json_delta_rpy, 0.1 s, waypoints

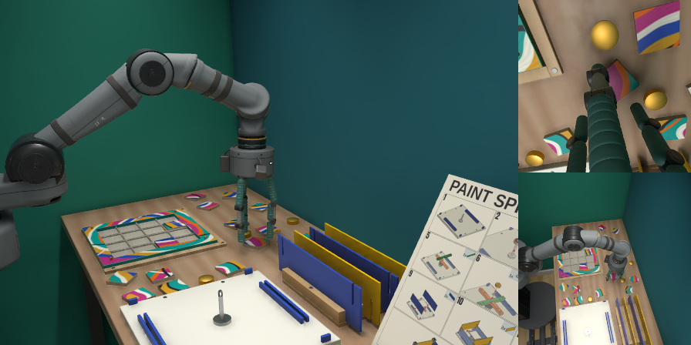R 649 -92 39, -8 -4 -100, 87 49 -9, 68. Base. Camera 138 -1195 522, 42 87 -27, 89 -45 -5

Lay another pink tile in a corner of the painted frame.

{"arm": {"position": {"x": 0.0, "y": 0.0, "z": -12.0}, "rotation": {"roll": -0.1, "pitch": -0.2, "yaw": 0.2}}, "base": {"forward": 0.0, "left": 0.4, "turn_left": 0.0}}
